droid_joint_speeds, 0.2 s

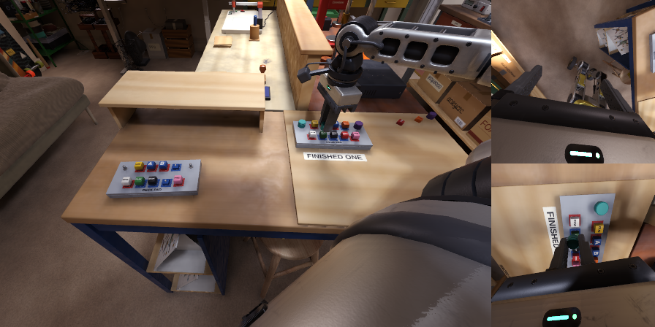R joints 109 90 -114 103 -92 85 -51, 355 -475 83, 0 -1 -100, 90 -44 0, 20. L joints 154 76 -116 118 -60 115 -118, 290 340 315, 0 0 -100, 30 -96 0, 110. Torso joints 414. Base. Head -34 49. Camera 104 -44 435, 55 -37 -75, -56 -83 0

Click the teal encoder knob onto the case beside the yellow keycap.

[-0.06, -0.63, -0.08, 0.22, 0.16, -0.21, 0.83, 0.93, 0.00, 0.00, 0.00, 0.00, 0.00, 0.00, 0.00, 0.00, 0.000, 0.000, 0.000, 0.00, 0.00, 0.00]
